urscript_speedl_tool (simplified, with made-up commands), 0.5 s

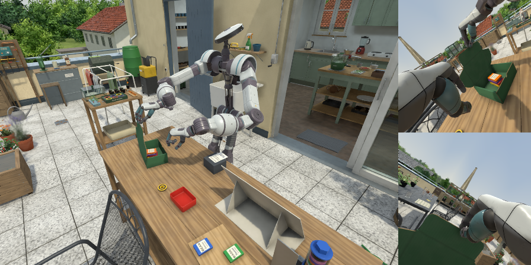R -416 621 1283, -54 80 -27, -71 -61 -35, 0, tips 21 50 153, 30 64 155, 6 63 154. L -183 721 1120, -37 93 6, 91 37 -15, 16, tips 21 -32 153, 23 -83 154, 9 -54 93. Base. Camera 934, -1 49 87, 100 2 0

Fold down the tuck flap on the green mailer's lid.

right: speedl(in_tool([0.000, -0.022, -0.004, -0.01, 0.00, 0.00]), a=5)
right: rq_move(255)
right: set_thumb([-0.001, 0.004, -0.002])
right: set_index([0.000, 0.000, 0.000])
right: set_middle([0.000, 0.000, 0.000])
left: speedl(in_tool([0.000, 0.000, 0.000, 0.00, 0.00, 0.00]), a=5)
left: rq_move(220)
left: set_thumb([0.000, 0.000, 0.000])
left: set_index([0.000, 0.000, 0.000])
left: set_middle([0.000, 0.000, 0.000])
set_base([0.000, 0.000, 0.000])
